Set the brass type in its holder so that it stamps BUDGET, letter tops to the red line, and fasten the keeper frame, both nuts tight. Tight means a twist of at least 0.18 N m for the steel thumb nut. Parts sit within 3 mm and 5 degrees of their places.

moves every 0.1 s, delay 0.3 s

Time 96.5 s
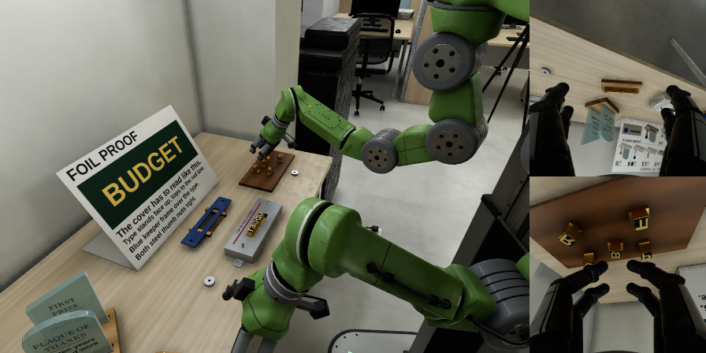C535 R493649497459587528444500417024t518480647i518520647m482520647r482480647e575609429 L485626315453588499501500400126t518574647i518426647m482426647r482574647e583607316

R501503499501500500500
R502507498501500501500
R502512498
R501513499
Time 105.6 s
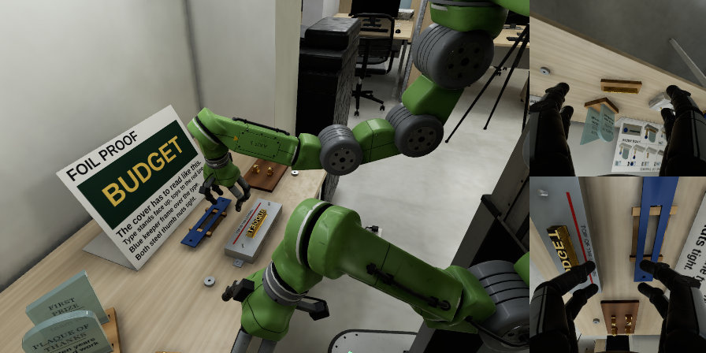C535 R471646425509598519408501539059t519463647i518538646m482538647r482463647e539599415 L485626314453588499501500400126t518574647i518426647m482426647r482574647e583607316

R495512499
R500502500
hold
hold
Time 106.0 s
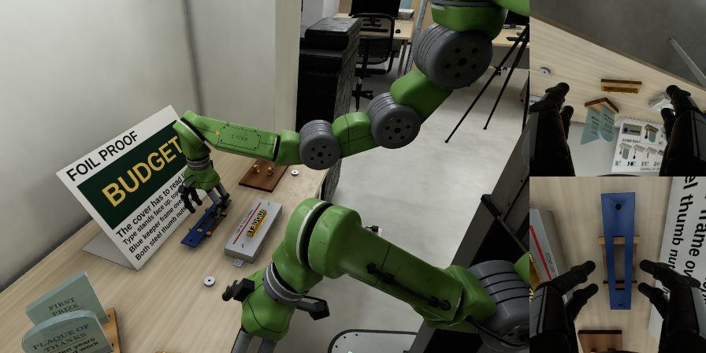C535 R455654424502600500408502539059t519463647i518538646m482538647r482462647e530599419 L485626314453588499501500400126t518574647i518426647m482426647r482574647e583607316

R501500500
hold
R501500501
hold
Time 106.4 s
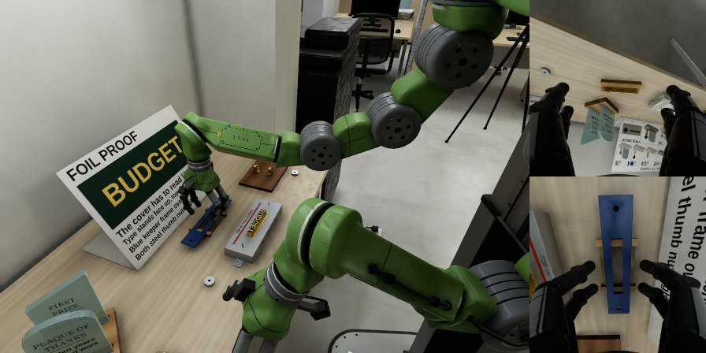C535 R454654424500600499408500538059t519463647i518538646m482538647r482462647e531599419 L485626314453588499501500400126t518574647i518426647m482426647r482574647e583607316

R502500500
hold
hold
R501504500e498506500 Le496506500
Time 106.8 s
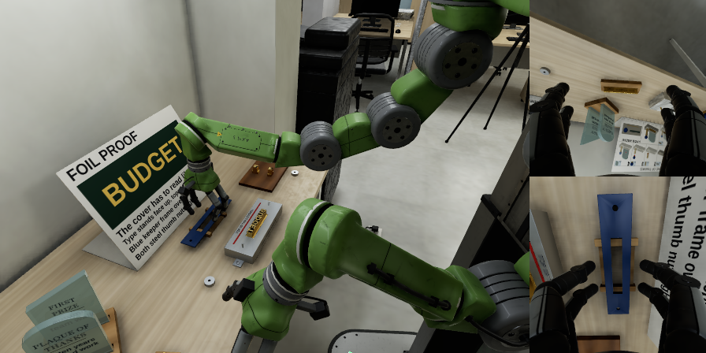C535 R454655424500600499408500538059t519463647i518538646m482538647r482462647e531600419 L485626314453588499501500400126t518574647i518426647m482426647r482574647e583607316

R502509500
R502513500501500499500
R501512500
R502509500500500500500
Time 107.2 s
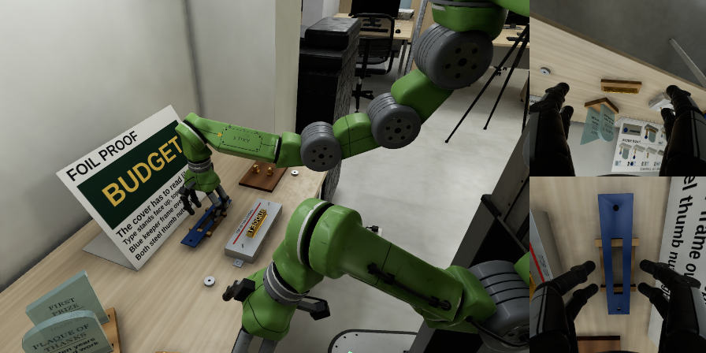C535 R454656424500600499408500538059t519463647i518538646m482538647r482462647e531601419 L485626314453588499501500400126t518574647i518426647m482426647r482574647e582608316

R501503500
hold
hold
hold
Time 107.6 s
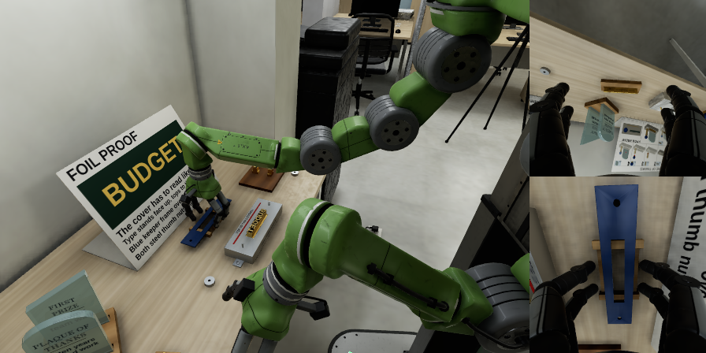C535 R455661424501600500408501538059t519463647i518538646m482538647r482462647e531603419 L485626314453588499501500400126t518574647i518426647m482426647r482574647e582609316

hold
hold
R501498500
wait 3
Rt500505500i500495500m500495500r500505500
hold
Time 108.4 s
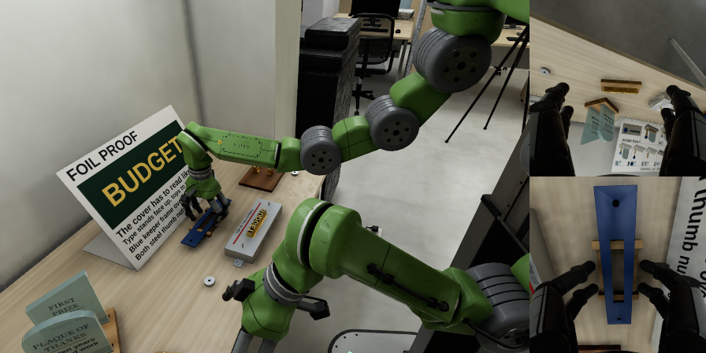C535 R454661424500600500408500538059t519463647i518538646m482538647r482462647e531603419 L485626314453588499501500400126t518574647i518426647m482426647r482574647e582609316

Rt500505500i500495500m500495500r500505500
Rt500505500i500495500m500495500r500505500
Rt500505500i500495500m500495500r500505500
Rt500505500i500495500m500495500r500505500
Rt500505500i500495500m500495500r500505500
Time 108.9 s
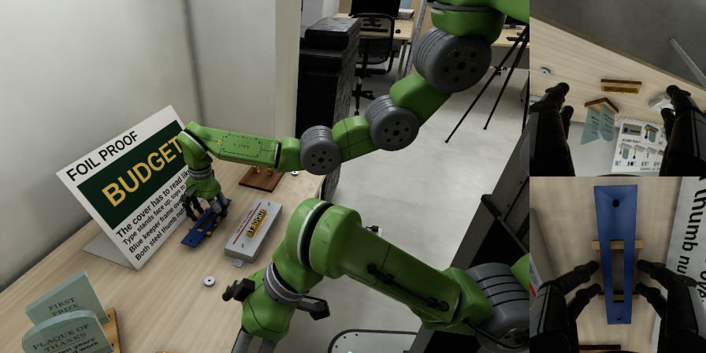C535 R454661424500600500408500538049t519468647i518533646m482533647r482467647e531602419 L485626314453588499501500400126t518574647i518426647m482426647r482574647e582609316

Rt500505500i500495500m500495500r500505500
Rt500502500i500495500m500495500r500505500
Rt500499500i500495500m500501500r500505500
Ri500495500m500501500r500505500
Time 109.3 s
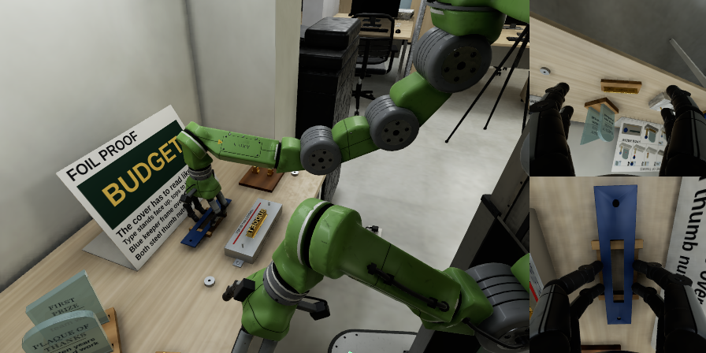C535 R454661424500600500408500538037t519474647i518527646m482527647r482473647e531602419 L485626314453588499501500400126t518574647i518426647m482426647r482574647e582609316

Ri500495500r500505500
Rt500505499i500493498m500492498r500507498
R502501500t500517494i500477491m500476491r500523490
Rt500527489i500463482m500463483r500537481
Rt500524489i500460478m500461480r500543477
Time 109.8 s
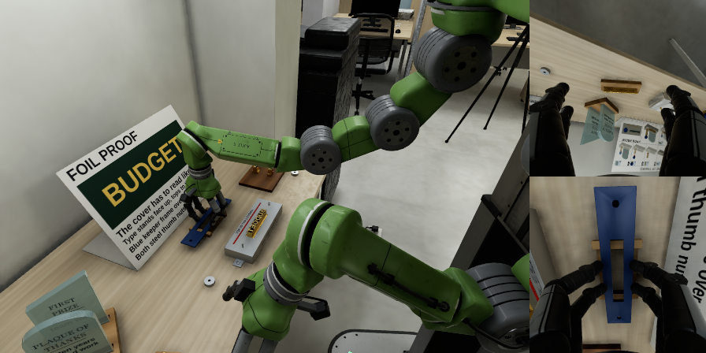C535 R454660424500600500408500539034t519474647i518524647m482526647r482476647e531602419 L485626314453588499501500400126t518574647i518426647m482426647r482574647e582609316

Rt500512494i500464479r500546476
Rt500502500i500468481m500468482
Rt500498501m500471483r500552473
Ri500471483
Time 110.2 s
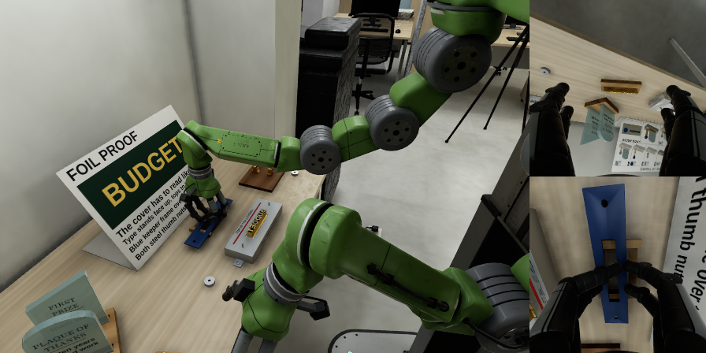C535 R454660424500600500408500538000t519502636i518514644m482515644r482468649e531602419 L485626314453588499501500400126t518574647i518426647m482426647r482574647e582609316

R502501499
R502497499
R502489500i500472483m500472484
R501479500t500501500
R502476500
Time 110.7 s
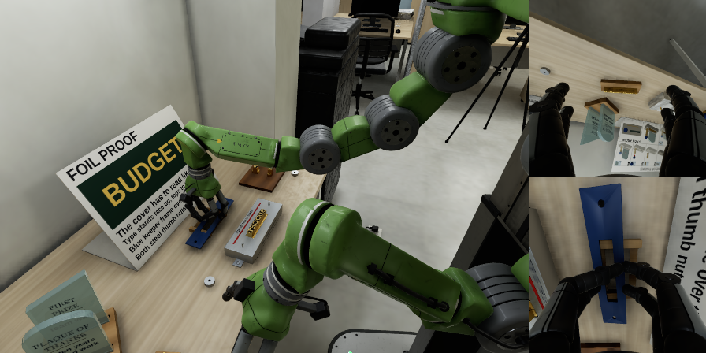C535 R454660424501600500408501538000t519500636i518512644m482513643r482466649e531602419 L485626314453588499501500400126t518574647i518426647m482426647r482574647e582609316

R502477499
R506482498
R515488496
R527493493
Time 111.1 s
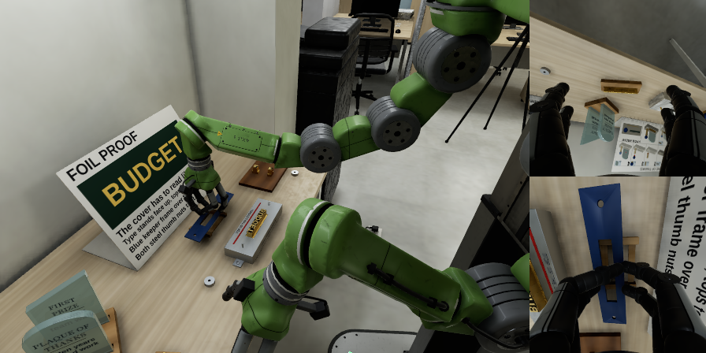C535 R455652424500600500408500538000t519501636i518511643m482513643r482466649e531601419 L485626314453588499501500400126t518574647i518426647m482426647r482574647e582609316

R538495490
R544497489
R545499488
R545501488
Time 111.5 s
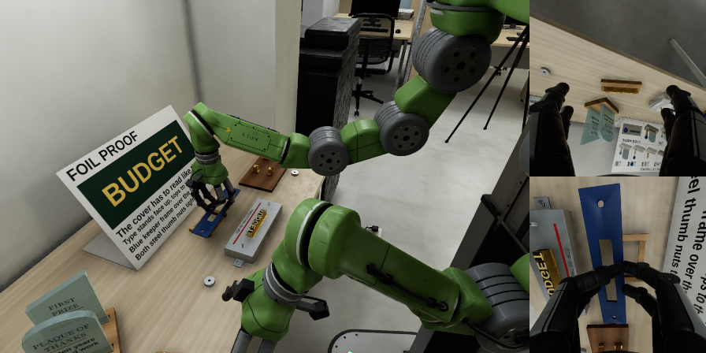C535 R460648423500600500408500538000t519501636i518511643m482513643r482466649e536603418 L485626314453588499501500400126t518574647i518426647m482426647r482574647e582609316

R545503488
R538504490
R527505493
R515505496
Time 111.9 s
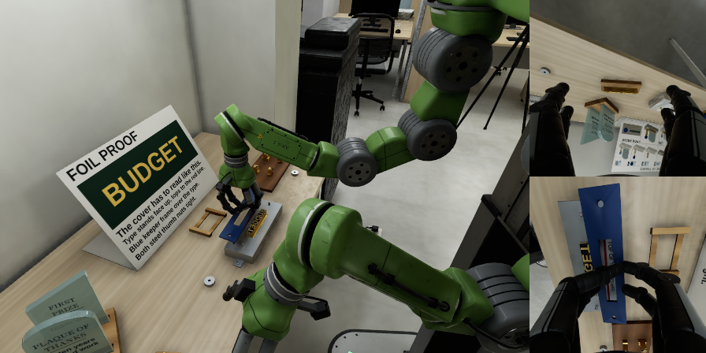C535 R481647417499600500408499538000t519501636i518511643m482513643r482466649e552609416 L485626314453588499501500400126t518574647i518426647m482426647r482574647e582609316

R507503498
hold
R501500500
hold
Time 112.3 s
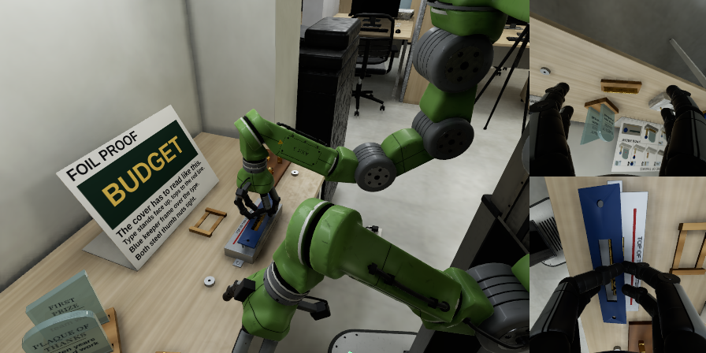C535 R491649414499600500408500538000t519501636i518511643m482513643r482466649e563612415 L485626314453588499501500400126t518574647i518426647m482426647r482574647e582609316

hold
hold
hold
hold
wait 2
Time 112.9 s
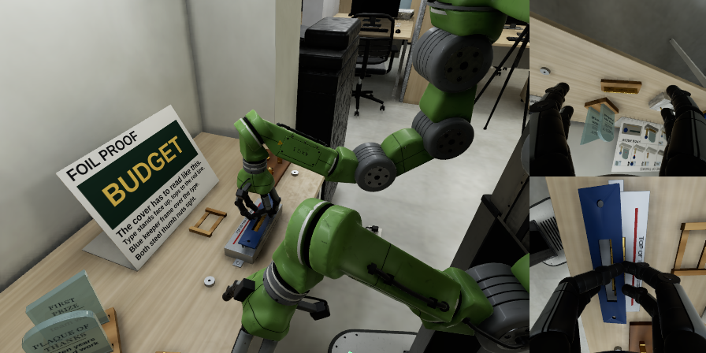C535 R491649414500600500408500538000t519501636i518511643m482513643r482466649e564612415 L485626314453588499501500400126t518574647i518426647m482426647r482574647e582609316

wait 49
R498499501499501498500
R495500503499502495500
R493501504498502494500
R494502504498503494500
R495502503498502495500
R497501502498501497500
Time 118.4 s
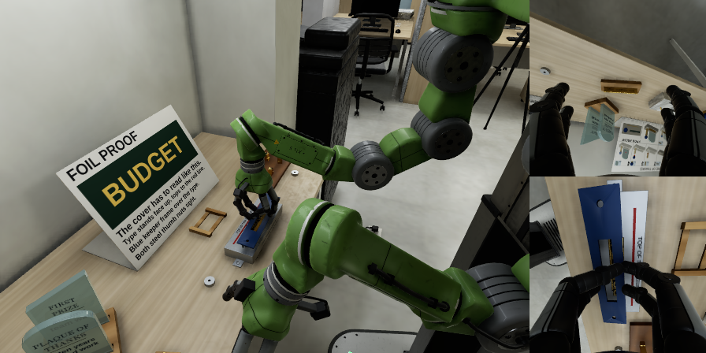C535 R490650415504600499408504540000t519501636i518511643m482513643r482466649e561611415 L485626314453588499501500400126t518574647i518426647m482426647r482574647e582609316

R499500501499501498500
hold
hold
Re504489499
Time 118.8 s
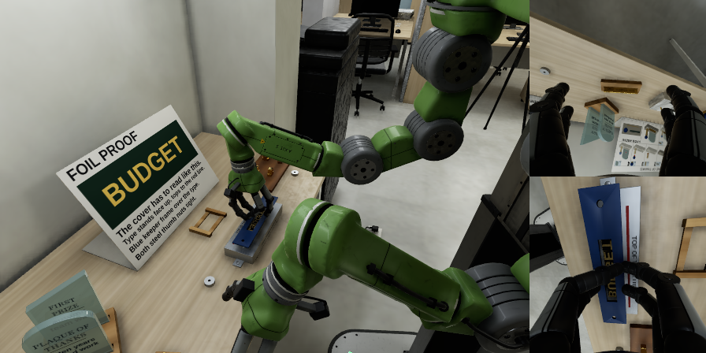C535 R488651416511599496410512542000t519501636i518511643m482513643r482466649e555608416 L485626314453588499501500400126t518574647i518426647m482426647r482574647e582609316

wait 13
R501500500
R501501500500500501500
R501501500
R502503500500500501500
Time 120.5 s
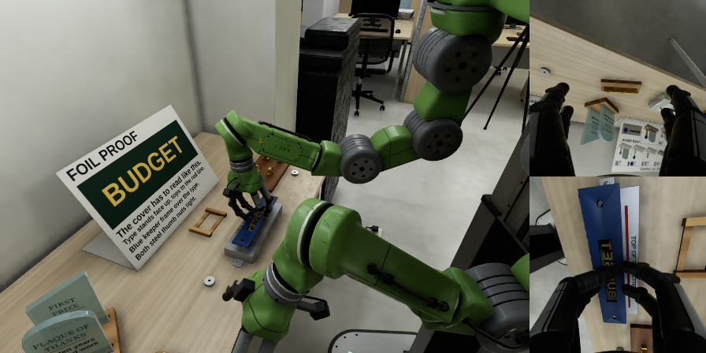C535 R487651416512599495410513543000t519501636i518511643m482513643r482466649e555607416 L485626314453588499501500400126t518574647i518426647m482426647r482574647e582609316

R501504500e501501500
R501504500e501498500
R501504500e501498500 Le500499500
R501504499e500501500
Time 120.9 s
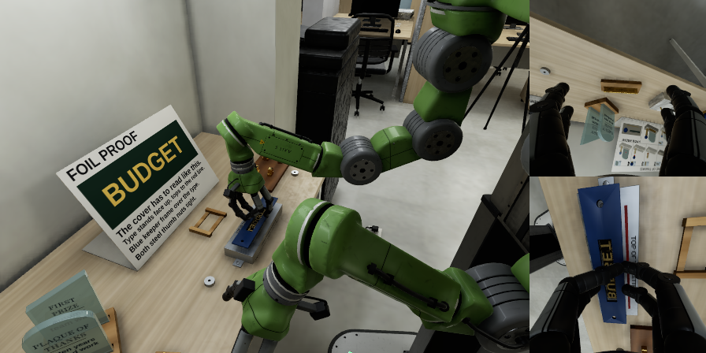C535 R488652416511599496410512543000t519501636i518511643m482513643r482466649e555609416 L485626314453588499501500400126t518574647i518426647m482426647r482574647e582609316

R501504500e499502500
R501504500e499502500
R501504500e499502500
R501504500e499502500
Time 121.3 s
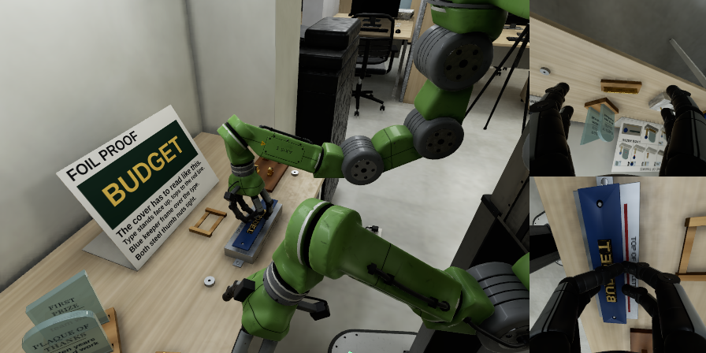C535 R488654416511599495410512543000t519501636i518511643m482513643r482466649e556608416 L485626314453588499501500400126t518574647i518426647m482426647r482574647e582608316

R501502500
hold
hold
R501500500
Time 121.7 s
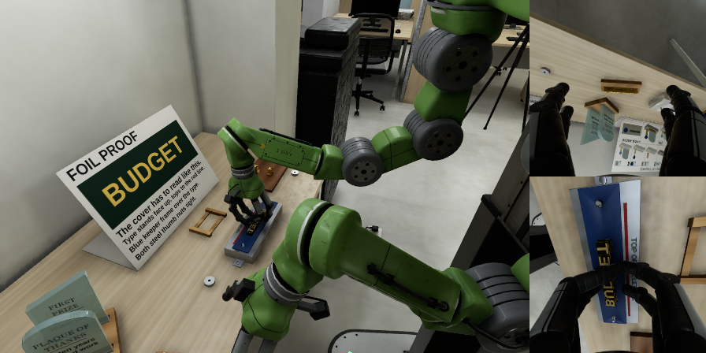C535 R487656416511599495410512543000t519501636i518511643m482513643r482466649e556609416 L485626314453588499501500400126t518574647i518426647m482426647r482574647e582609316

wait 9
Ri500508499m500508500r500511498
Ri500507499m500507499r500483500
Ri500507498m500507498r500483500
Ri500505500m500505499
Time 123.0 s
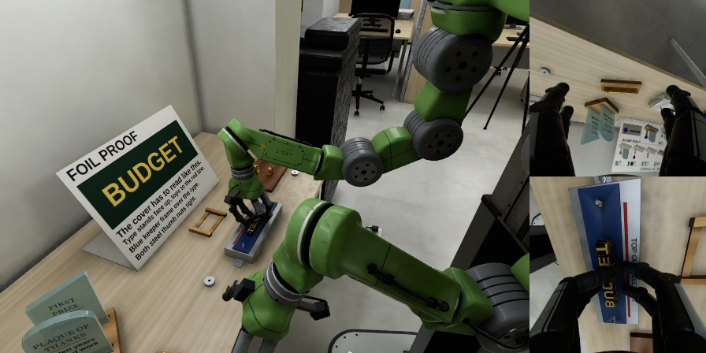C535 R487656416511599496410512543000t519501636i518511643m482513643r482466649e556609416 L485626314453588499501500400126t518574647i518426647m482426647r482574647e582609316

Ri500501502m500500502r500492498
Ri500497502m500495502r500501498
Ri500496502m500494502
Ri500498502m500496502r500504499
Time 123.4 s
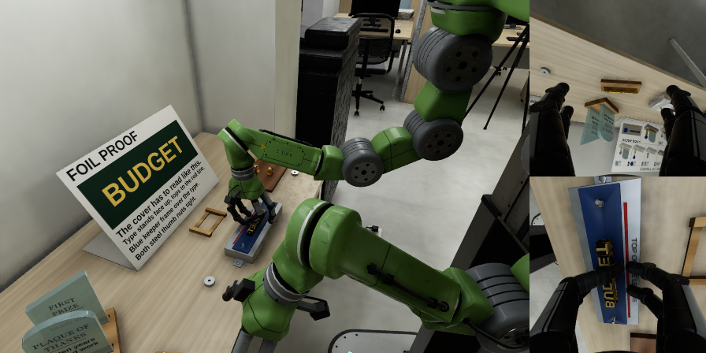C535 R487656416511599495410512543001t519501636i518519642m482520642r482451649e556610416 L485626314453588499501500400126t518574647i518426647m482426647r482574647e582609316

Ri500500502m500500502
R501499500i500500502m500501502
Rm500501502
Ri500500502m500500501
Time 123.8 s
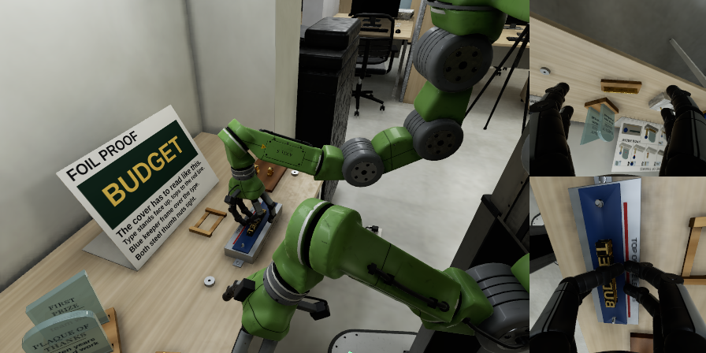C535 R488656416511599495410512543000t519501636i518516645m482515645r482453647e556610416 L485626314453588499501500400126t518574647i518426647m482426647r482574647e582609316

Ri500501502
R501496500
R501492500i500502501
R501485500501499502500i500501500
R502479499502498505500i500500499
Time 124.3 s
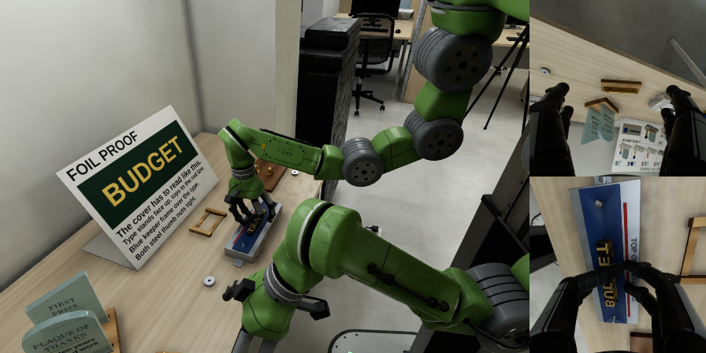C535 R487656416511599495410512543000t519501636i518516647m482516647r482454647e556609416 L485626314453588499501500400126t518574647i518426647m482426647r482574647e582609316

R502474499503497507500
R502473499503497508500i500499499
R501482500502498505500
Re504492499
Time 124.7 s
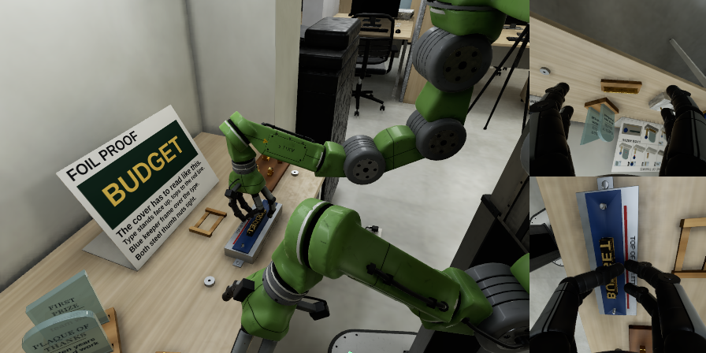C535 R487650416507600497409508541000t519501636i518517648m482516647r482454647e558608416 L485626314453588499501500400126t518574647i518426647m482426647r482574647e582609316

hold
hold
hold
hold
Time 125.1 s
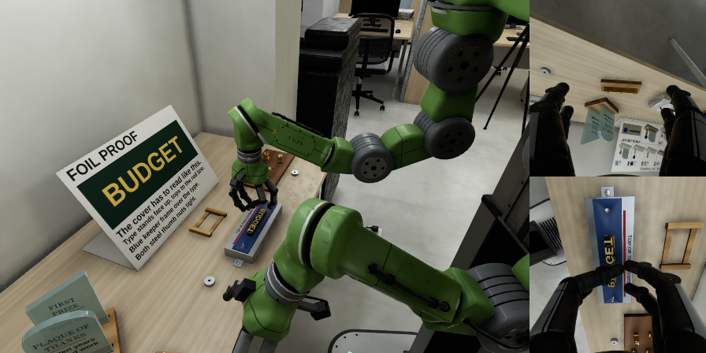C535 R488643416500600500408500539000t519501636i518516647m482516647r482454647e561606415 L485626314453588499501500400126t518574647i518426647m482426647r482574647e582609316

R502499500
hold
hold
hold
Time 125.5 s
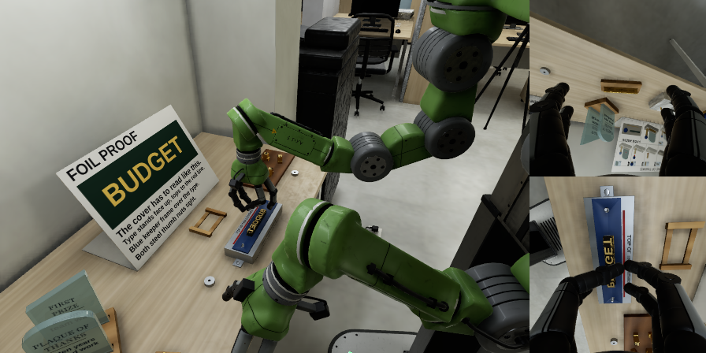C535 R487643416500600500408500539000t519501636i518516647m482516647r482454647e561605415 L485626314453588499501500400126t518574647i518426647m482426647r482574647e582609316

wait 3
Rt500499501i500501500
Rt500490506i500508502m500508502r500496500
Rt500466514i500527505m500527505r500487501
Rt500448513i500543503m500543503r500482501
Rt500444505i500543499m500543499r500477499
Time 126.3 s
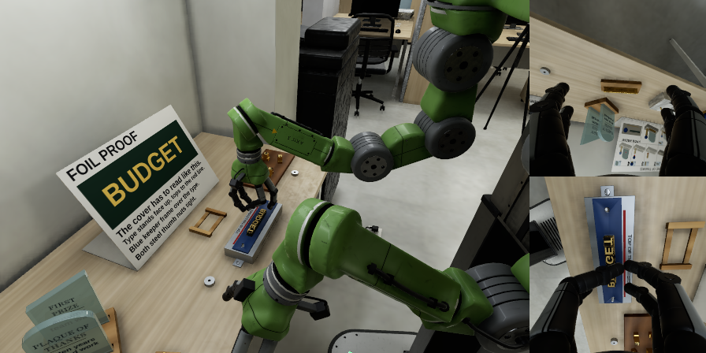C535 R488643416500600500408500539000t519501636i518516647m482516647r482454647e561605415 L485626314453588499501500400126t518574647i518426647m482426647r482574647e582609316

Rt500459497i500531496m500530496
Ri500519495m500518495
Ri500509497m500509497
Rt499496498
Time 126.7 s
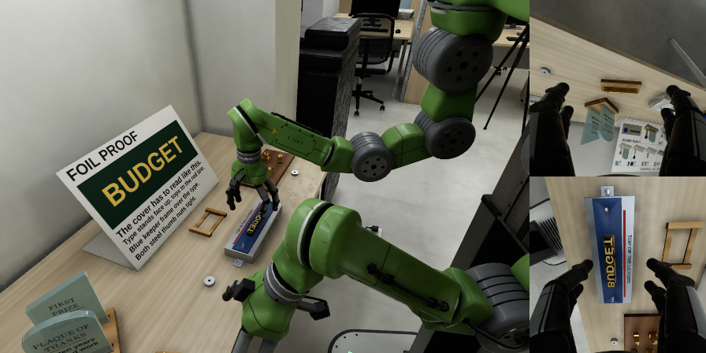C535 R488643416500600500408500539090t519449652i518555651m482556651r482435648e561605415 L485626314453588499501500400126t518574647i518426647m482426647r482574647e582609316

hold
R501500501500497500500t500505500i500497500m500497500r500503500 L498500502500499499500t500497500i500503500m500503500r500497500
R502500507500488500500t500513500i500491500m500491500r500509500 L488501511500493497500t500491500i500509500m500509500r500491500
R504500515500477500500i500489500m500488500r500512500 L479502522501487495500t500488500i500512500m500512500r500488500
